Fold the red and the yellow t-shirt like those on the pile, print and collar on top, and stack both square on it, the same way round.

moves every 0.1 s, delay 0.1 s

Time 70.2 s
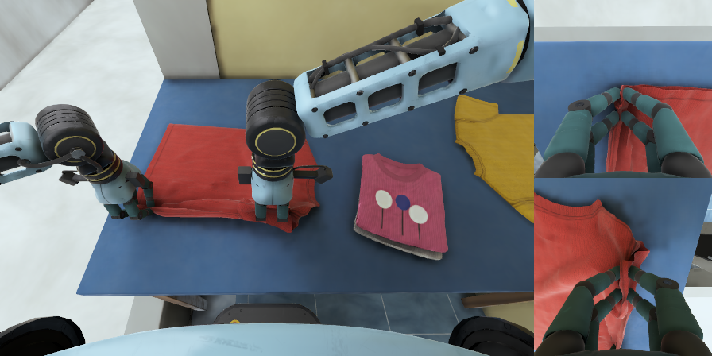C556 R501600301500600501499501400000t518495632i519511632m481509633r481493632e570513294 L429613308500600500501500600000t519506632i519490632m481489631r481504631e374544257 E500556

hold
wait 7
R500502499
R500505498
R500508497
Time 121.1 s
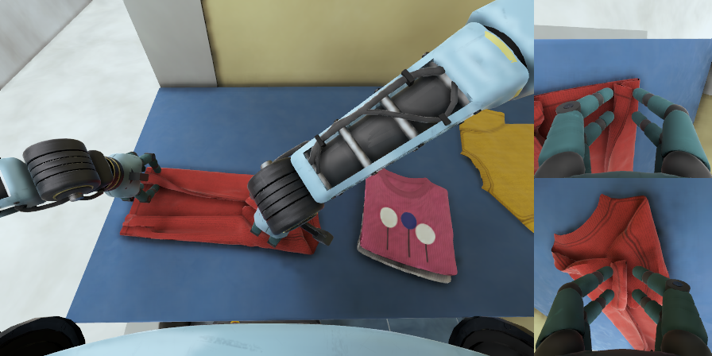C556 R503607299500595530447526419024t518479631i519520631m481521631r481480631e564510293 L429609324500586551508449586025t519520631i519479631m481479631r481520631e372549248 E500556

R499480494492494499500 L501483487489497498500
R499479497491492498500 L501482487488496498500
R499479500491491498500 L501483487488495498500
R498479503491489498500 L501483487487494498500
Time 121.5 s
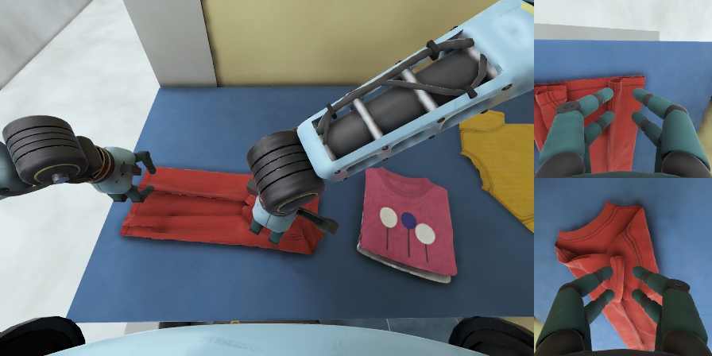C556 R503601297500598521454519413024t518480631i519520631m481520631r481480631e569509292 L429604320500592540503460592025t519520631i519479631m481480631r481520631e372548248 E500556

R498478505491487498500e512504499 L501484487487494498500
R498478507492485498500e509504500 L501484488487493498500
R498478508492484498500 L501484488487492498500
R497479509492484499500 L501485489488492498500
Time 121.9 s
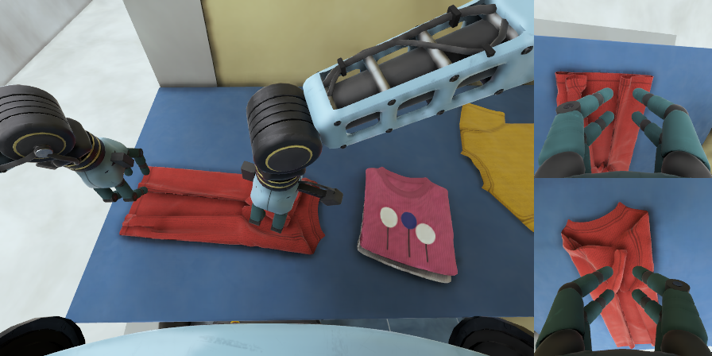C556 R502593299500599511468511406024t518480631i519520631m481520631r481480631e573510292 L429599315500597526495474596025t519520631i519479631m481480631r481520631e372545250 E500556

R497481509492485499500 L501486489488492499500
R498483509493486500500 L501488490489493499500
R498485508494487500500 L501489491491494499500
R499489506 L501492494494496500500
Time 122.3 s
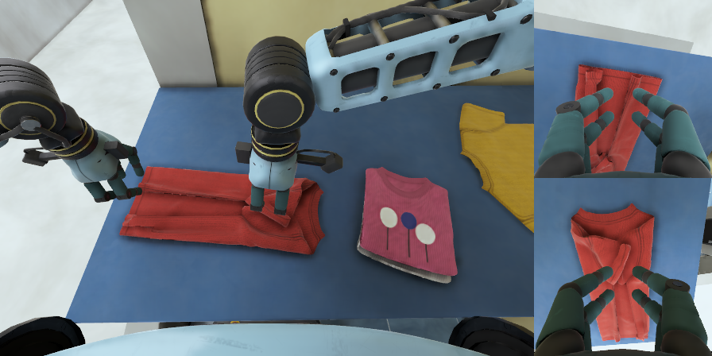C556 R501587302500600502485502401024t518480631i519520631m481520631r481480631e575513293 L429594312500599513486487598025t519520631i519479631m481480631r481520631e373543253 E500556

hold
hold
hold
hold
B500500503
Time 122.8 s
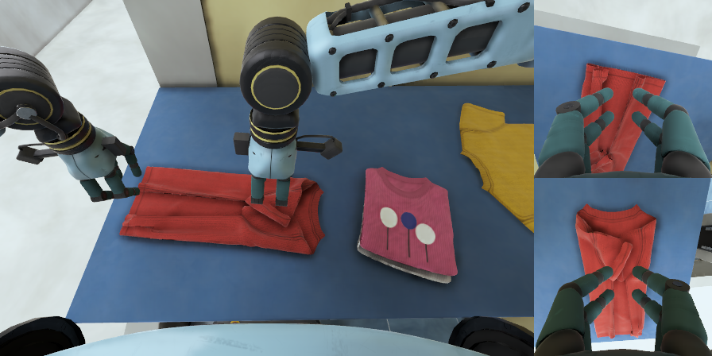C556 R500585303500600500490500400024t518480631i519520631m481520631r481480631e575514293 L429593311499600509484491598025t519520631i519479631m481480631r481520631e373542254 E500556

B500500512
B500500524
B501499537
B501499549
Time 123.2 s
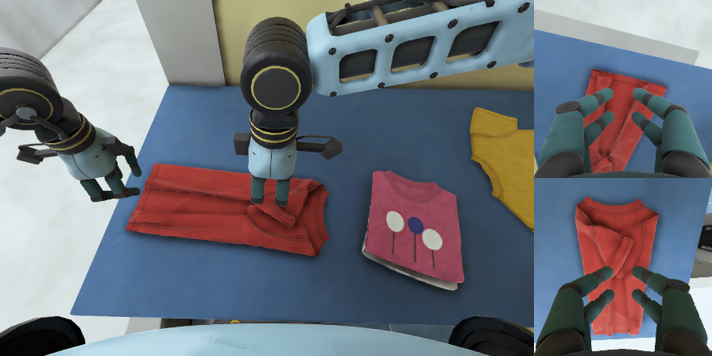C556 R500585303499600500490500400024t518480631i519520631m481520631r481480631e576514292 L429593311499600509484491598025t519520631i519479631m481480631r481520631e374542256 E500556

B501499559
B501500567
B501500573
B501499576
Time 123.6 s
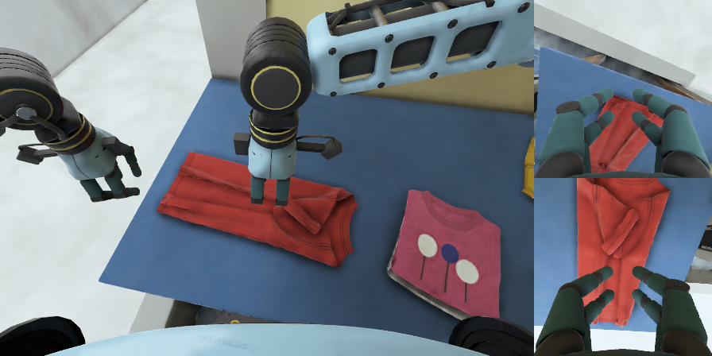C556 R500585303500600500490500400024t518480631i519520631m481520631r481480631e577514291 L429593311499600509484491598025t519520631i519479631m481480631r481520631e374542257 E500556

B501499577
B501499577
B501499574
B501499568
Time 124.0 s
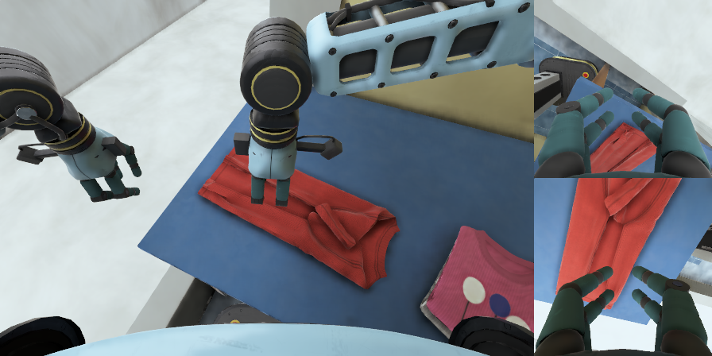C556 R501585303500600500490500400024t518480631i519520631m481520631r481480631e577514291 L429593311500600509484491598025t519520631i519479631m481480631r481520631e374542258 E500556

B501500561
B501500552
B500500540
B500499528
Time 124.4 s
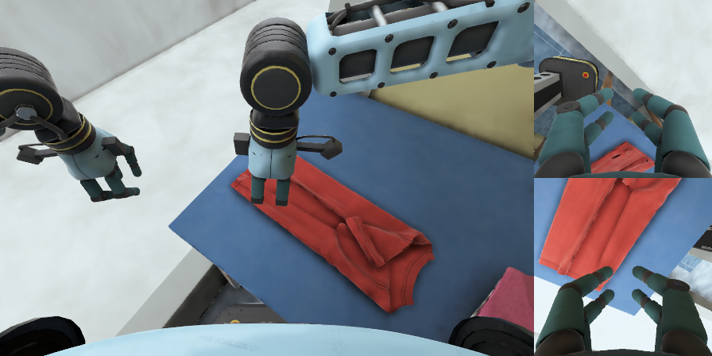C556 R501585303500600500490500400024t518480631i519520631m481520631r481480631e576514292 L429593311500600509484491598025t519520631i519479631m481480631r481520631e374542256 E500556

B500500515
hold
hold
hold
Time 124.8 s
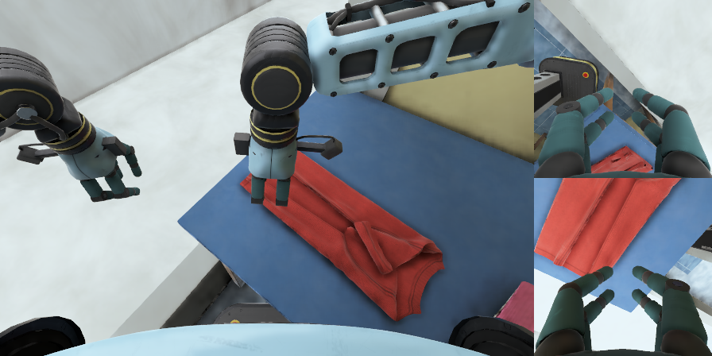C556 R501585303500600500490500400024t518480631i519520631m481520631r481480631e575514293 L429593311499600509484491598025t519520631i519479631m481480631r481520631e373542254 E500556

hold
R505500507500495500500t500496500i500504500m500504500r500496500 L514499502499496500500t500504500i500497500m500496500r500504500
R508500515500490500500 L528499506499492499500
R512501524500485500500m500503500 L543500510498488499500m500497500r500503500
R514502529500482500500 L551500512498485499500
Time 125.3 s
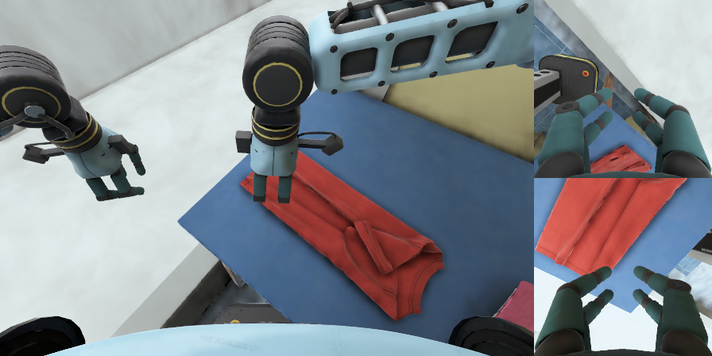C556 R502585305500600500495500400029t518477631i519522631m481523631r481477631e576515294 L433593312499600508480492598029t519523631i519478631m481477631r481523631e375540258 E500556

R515503532501479500500 L556501512497483499500
R514504534501478500500e506512504 L558502512497482498500e538479551
R514506535501477500500e504512504 L560502513497482498500e543481549
R514508536501477500500e502512505 L560503513498482498500e547484546
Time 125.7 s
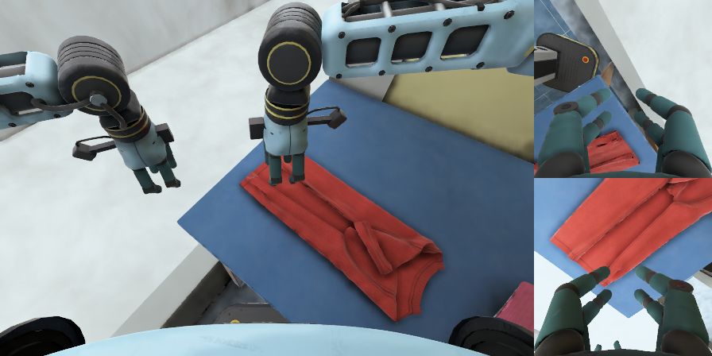C556 R506586315500600500517500401032t518476631i519524631m481524631r481476631e579520295 L450593316499600505463495593032t519524631i519476631m481476631r481524631e384533275 E500556

R513510536501477500500e501514506 L558504513498483499500
R512511537501478500500e499515507 L556505512498483499500
R511513535501479500500e496515507 L551506511498484499500
R509514533501480500500 L546507510499486499500
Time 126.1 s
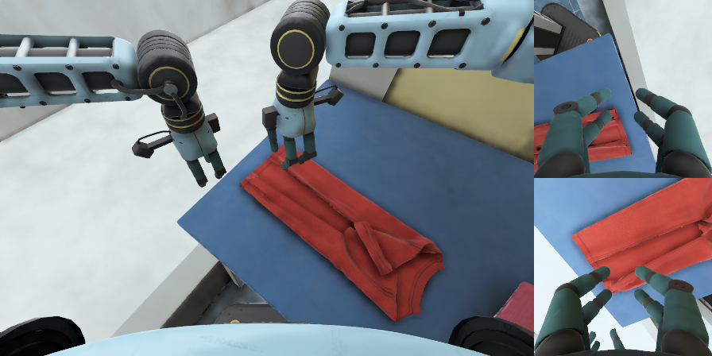C556 R510590328500600499542500409032t518476631i519524631m481524631r481476631e579524297 L469595320499600501445498583032t519524631i519476631m481476631r481524631e400528289 E500556

R506515530501482500500 L539507509500488499500
R504515527501484500500 L533508507500490499500
R502517525501486500500 L527510506500491499500
R501519522501488500500 L522513505500493499500
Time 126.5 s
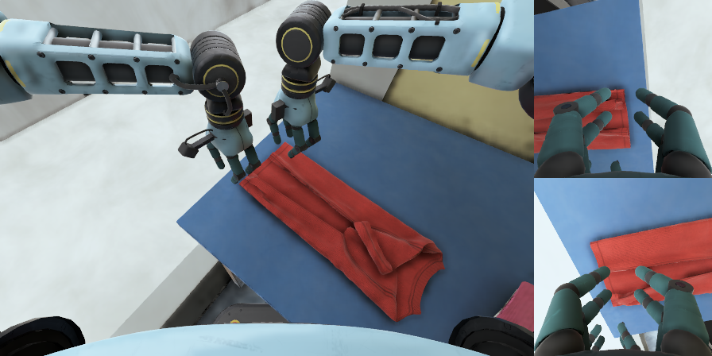C556 R512594338500600499561500421032t518476631i519524631m481524631r481476631e577529299 L483597323499600500433500574032t519524631i519476631m481476631r481524631e413528296 E500556

R499522519501490500500 L517516504501494499500
R498523516501492500500 L513517503501496499500
R497522513501493500500 L509517502501497500500
R497519510501495500500e489510505 L507515501500498500500
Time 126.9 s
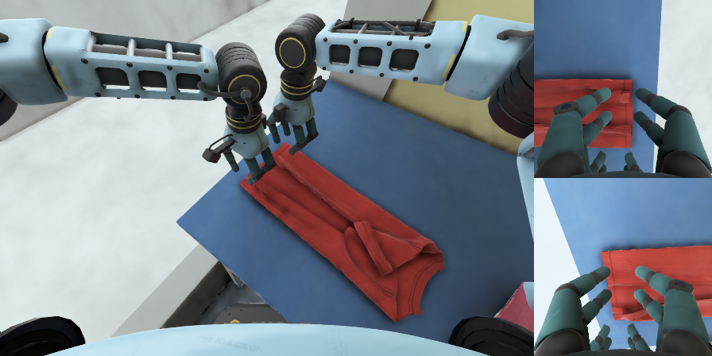C556 R512601346500600499570500429032t518476631i519524631m481524631r481476631e573534301 L489602325500600500428500569032t519524631i519476631m481476631r481524631e419530299 E500556

R498512506 L504510501
R499506503500498500500
hold
L500500499
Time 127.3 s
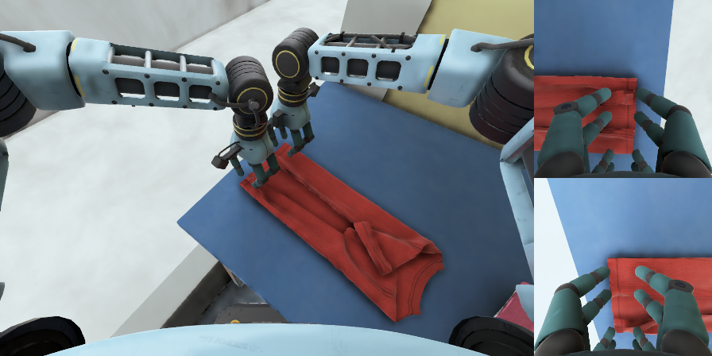C556 R511607348500600500573500432032t518476631i519524631m481524631r481476631e571537302 L491607326499600499427500568032t519524631i519476631m481476631r481524631e422532301 E500556

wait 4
R500499498
L499500499
hold
hold
hold
R500502499 L500502498
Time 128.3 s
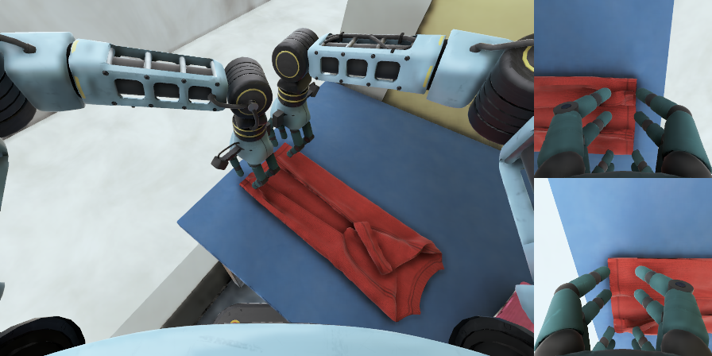C556 R511607349500600500574500433032t518476631i519524631m481524631r481476631e571537303 L491607326500600500427500568032t519524631i519476631m481476631r481524631e421533301 E500556

R500505498 L501505497
R501509497 L501508496501499499500
R501511497 L502510495
R502511497501501500500 L501510495
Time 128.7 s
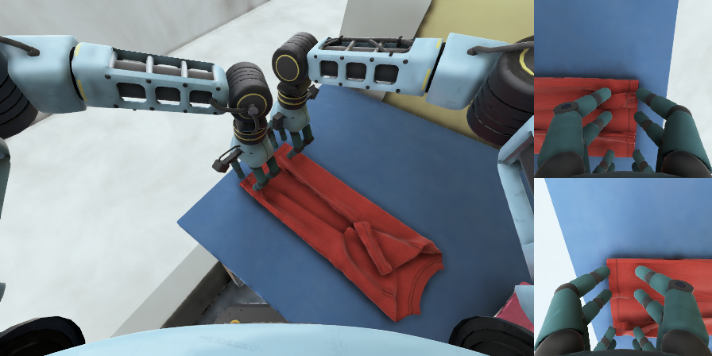C556 R511609348500600500574500433032t518476631i519524631m481524631r481476631e571538303 L491609325500600500426500567032t519524631i519476631m481476631r481524631e421533301 E500556

R501509497 L501509496
R501505497 L501506497
R500502498
hold
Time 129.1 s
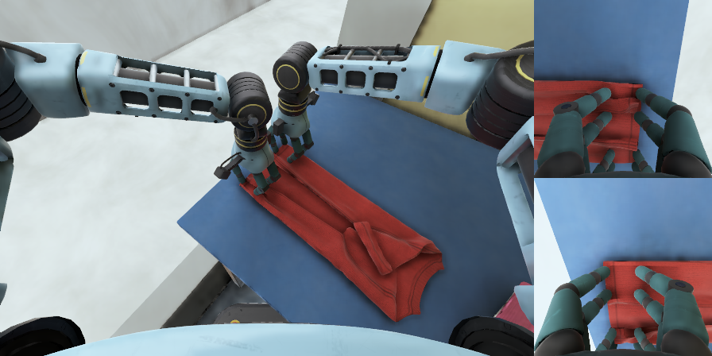C556 R512612348500600500573500432032t518476631i519524631m481524631r481476631e572539303 L491612324500600500426500567032t519524631i519476631m481476631r481524631e421534301 E500556

hold
R500500499 L500500499
R500502499 L500502499
R500505499 L500505499
R500507499 L500507499
R500508499 L500508499
